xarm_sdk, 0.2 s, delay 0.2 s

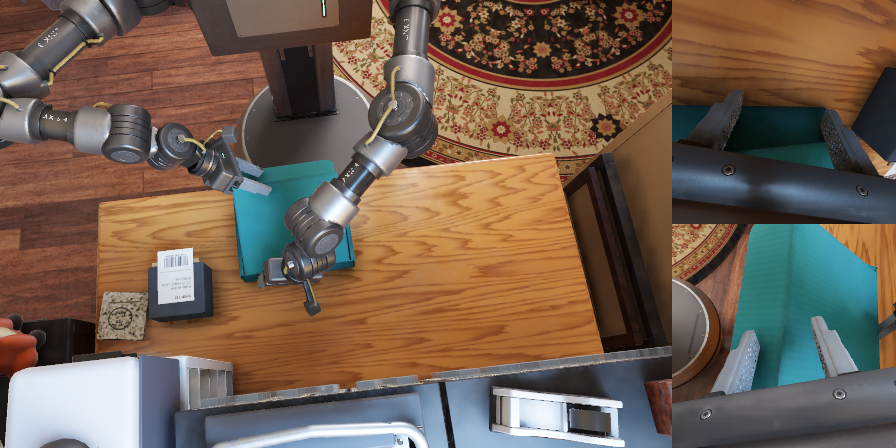R 440 -97 145, 11 68 -73, 88 27 39, 51. L 639 -84 48, 1 -37 -93, 2 -93 37, 76. Base. Camera 862 39 1160, -29 1 -96, 12 99 -3
right.set_servo_cartesian([439.9, -97.3, 145.5, 151.5, -34.4, 124.4])
right.set_gripper_position(393)
left.set_servo_cartesian([639.4, -83.9, 48.1, 158.1, 0.0, 1.1])
left.set_gripper_position(584)
base.move(0.0, 0.0, 0.0)

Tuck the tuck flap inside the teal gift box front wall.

right.set_servo_cartesian([454.4, -96.8, 137.6, 151.4, -34.3, 124.4])
left.set_servo_cartesian([639.5, -84.0, 47.7, 158.1, 0.0, 1.0])
base.move(0.0, 0.2, 0.0)
